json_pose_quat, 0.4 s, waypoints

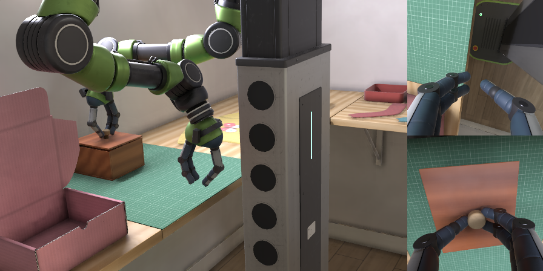R 484 -5 123, 2 -6 -100, 1 -100 6, 17, tips 0 -17 144, 12 18 146, -12 16 146. L 43 137 98, 17 1 -99, -98 -7 -17, 16, tips 0 17 146, 12 -16 147, -12 -16 147. Base. Camera -636 1081 551, 55 -78 -29, -83 -56 -6
{"right": {"position": [0.484, -0.005, 0.123], "rotation": [0.031, 0.999, 0.007, 0.008], "gripper": 0.017, "thumb": [0.000, -0.017, 0.144], "index": [0.012, 0.018, 0.146], "middle": [-0.012, 0.016, 0.146]}, "left": {"position": [0.043, 0.137, 0.098], "rotation": [0.063, -0.730, 0.677, -0.059], "gripper": 0.016, "thumb": [0.000, 0.017, 0.146], "index": [0.012, -0.016, 0.147], "middle": [-0.012, -0.016, 0.147]}, "base": [0.000, 0.000, 0.000]}

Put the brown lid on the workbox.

{"right": {"position": [0.484, -0.006, 0.119], "rotation": [0.040, 0.999, 0.008, 0.001], "gripper": 0.003, "thumb": [0.000, 0.005, 0.135], "index": [0.012, -0.001, 0.139], "middle": [-0.012, 0.000, 0.140]}}
